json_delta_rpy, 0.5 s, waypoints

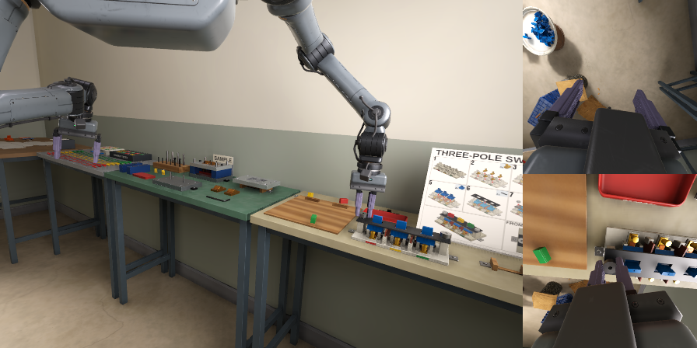R 202 -555 66, 1 -1 -100, -31 -95 0, 23. L 315 357 177, 10 20 -97, 38 -91 -15, 94. Base. Camera -573 -210 334, 98 -4 -21, -3 -100 5

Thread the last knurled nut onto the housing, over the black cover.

{"right": {"position": {"x": -1.7, "y": 1.3, "z": 0.0}, "rotation": {"roll": 0.1, "pitch": 0.0, "yaw": 7.2}, "grip": 0.40}, "left": {"position": {"x": -0.4, "y": 0.6, "z": -0.6}}, "base": {"forward": 0.0, "left": 0.2, "turn_left": 0.0}}
